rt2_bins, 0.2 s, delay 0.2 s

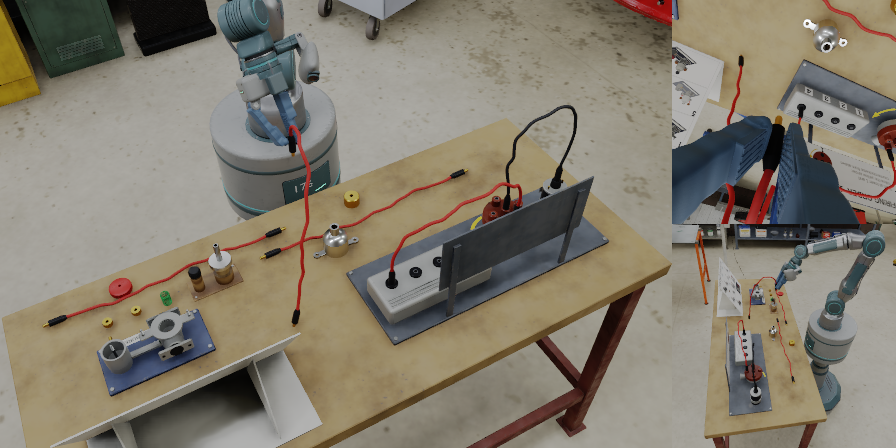R 380 -136 350, 52 1 -85, -1 100 1, 12. Base. Camera 1316 -593 1212, -59 34 -73, 55 83 -6

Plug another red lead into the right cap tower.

0 144 161 126 128 128 128 255 128 128 128
